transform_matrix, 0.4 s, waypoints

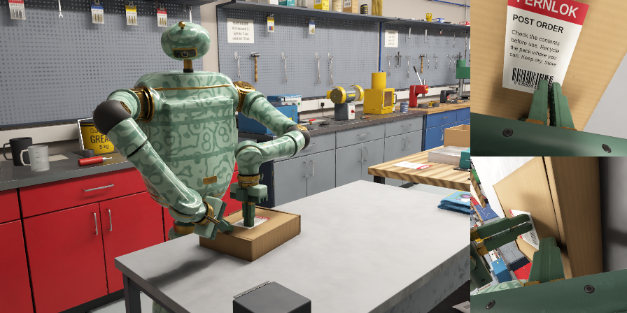R 382 -111 77, -15 81 -57, 11 -56 -82, 0. L 391 -39 77, 2 -5 -100, 98 19 1, 5. Base. Camera 1315 -855 525, -75 63 -19, 65 76 -4
right matrix: 0.983 0.109 -0.149 0.382 0.184 -0.557 0.810 -0.111 0.005 -0.824 -0.567 0.077; gripper: 0.000
left matrix: -0.186 0.982 0.024 0.391 0.981 0.187 -0.047 -0.039 -0.050 0.014 -0.999 0.077; gripper: 0.005
base: 0.000 0.000 0.000

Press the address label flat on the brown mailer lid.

right matrix: 0.983 0.108 -0.151 0.381 0.185 -0.562 0.806 -0.110 0.002 -0.820 -0.572 0.074
left matrix: -0.183 0.983 0.032 0.388 0.982 0.184 -0.044 -0.010 -0.049 0.024 -0.999 0.077; gripper: 0.008
